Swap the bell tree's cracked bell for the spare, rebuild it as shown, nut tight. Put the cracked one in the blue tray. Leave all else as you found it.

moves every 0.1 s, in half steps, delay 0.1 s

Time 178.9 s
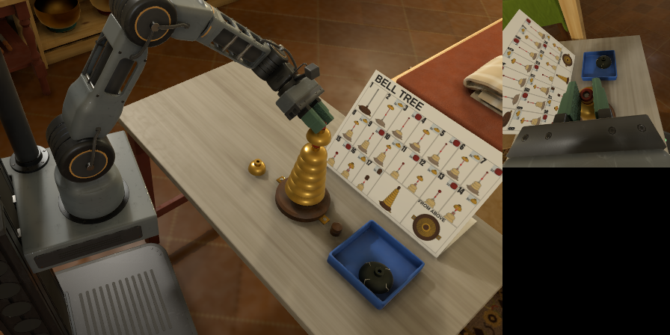C547 R557676446569542441435500424021e462608441

R500528500
R500532500
R500530500
R500524500
R499512498
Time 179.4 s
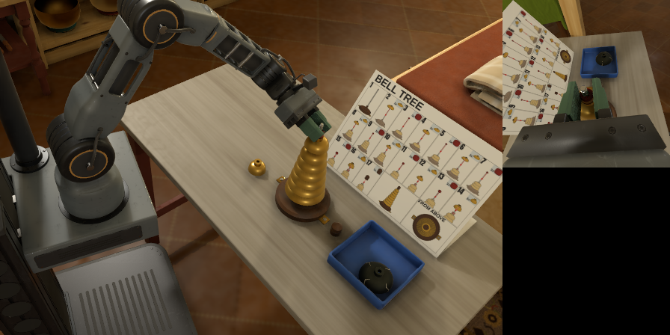C547 R557683446569542441435500424021e465611442

hold
R500500500
hold
R500500500500502500515
hold
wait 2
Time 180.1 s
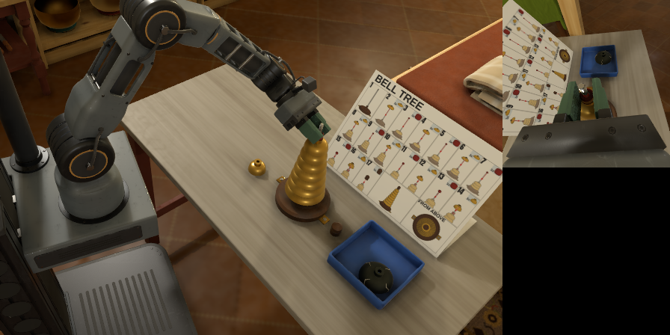C547 R557684446568542441435500424027e465611443

hold
hold
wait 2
R486500509
R472500523
R455508540
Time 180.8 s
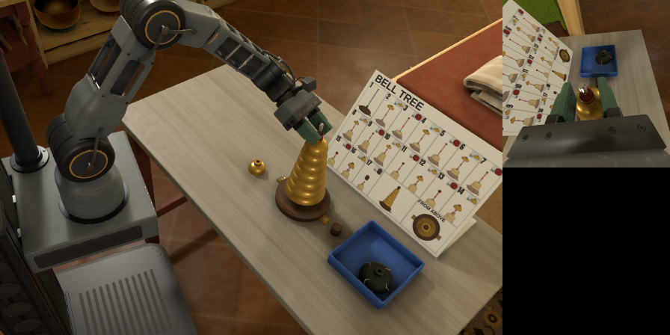C547 R556684447568542441435500424036e464610443

R443520553
R433536563
R428548565500502500500
R430558564500506500500
R431564561500506500500
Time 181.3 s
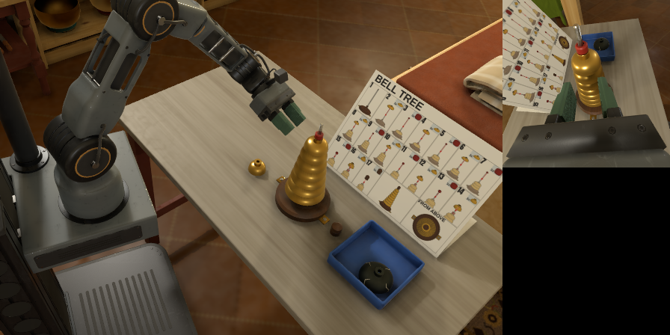C547 R540692462568542440434500425036e460613453

R433572561500506500500
R434576558500508500500
R440578556501508502500
R443580553501506502500
R451578546500504500500
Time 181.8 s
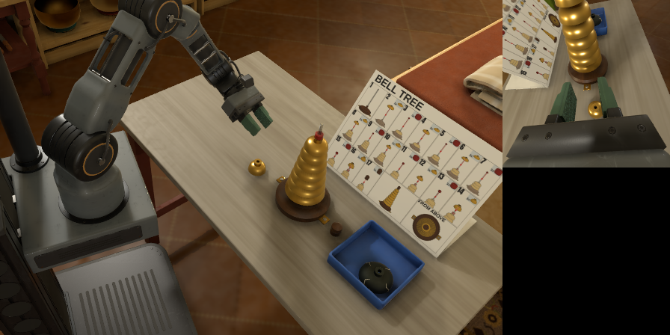C547 R523711478564542436430500429036e460624469

R460574536500504500500
R478560521
R490544508
R498524501
hold
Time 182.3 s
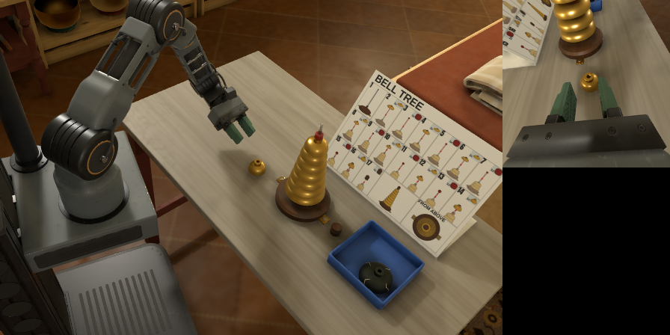C547 R516726484563542435428500431036e461634478

hold
hold
R507504491
R515510484
R526518473
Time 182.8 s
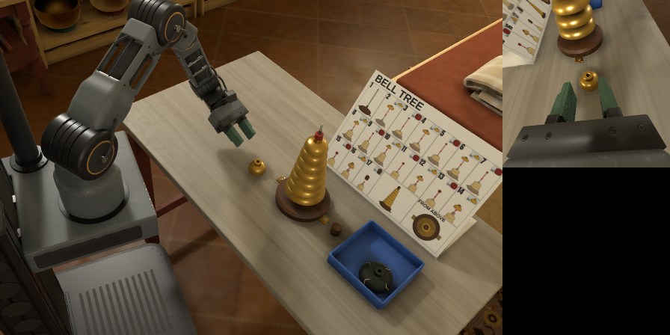C547 R517728482563542435428500431036e462635477

R533522467
R535528462
R533530462
R528524471
R520518480
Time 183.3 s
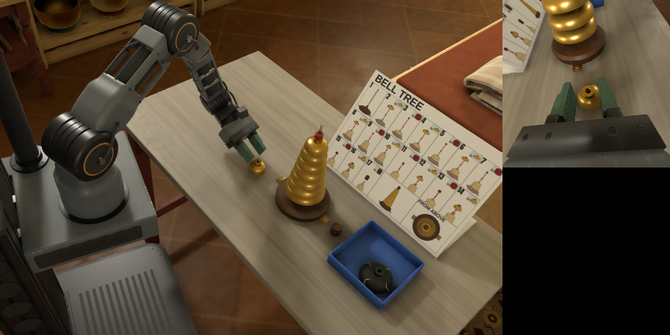C547 R525734474563542435428500431036e469639475

R509508490
hold
R500500500
hold
R500500500500500500476
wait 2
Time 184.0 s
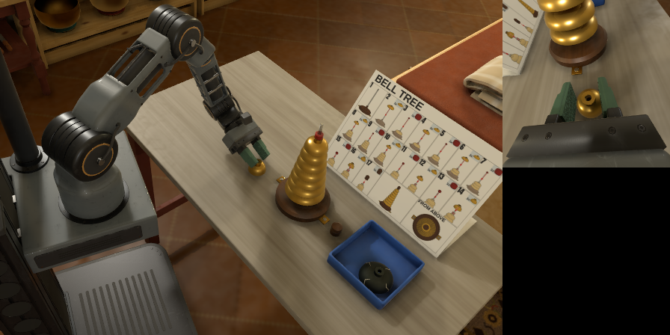C547 R527735472563542435428500431036e470640475

hold
hold
hold
hold
hold
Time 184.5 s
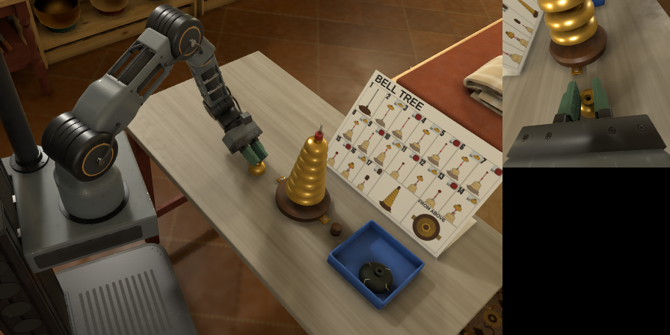C547 R527735472563542435428500431021e470639475

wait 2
R500488500
R500472500
R500454500
R501440497
R504422499
R503410497
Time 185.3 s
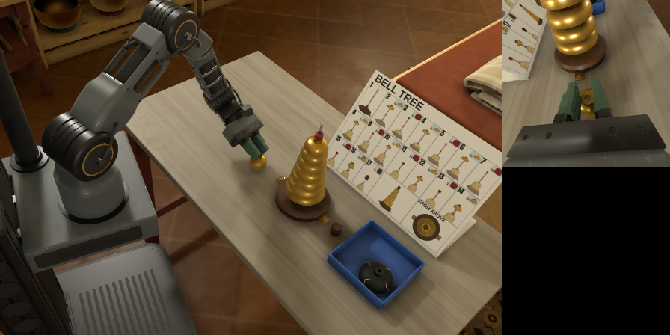C547 R527725472563542435428500431021e467630470

R505400496500498500500
R506394494
R512392491500496500500
R515392488
R520394484498496501500
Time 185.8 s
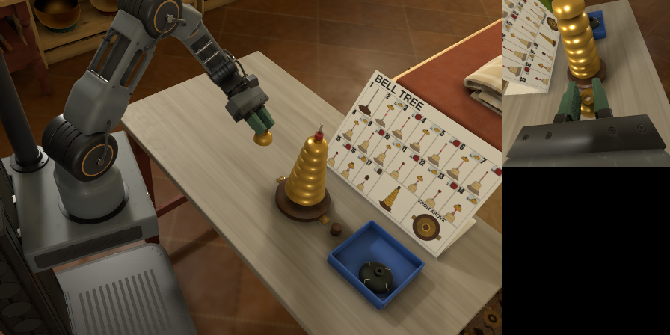C547 R529699471564543437430500429021e458614457

R525398480500496500500
R532402476499496498500
R540404469499496498500
R547412459500496500500
R555422452500496500500
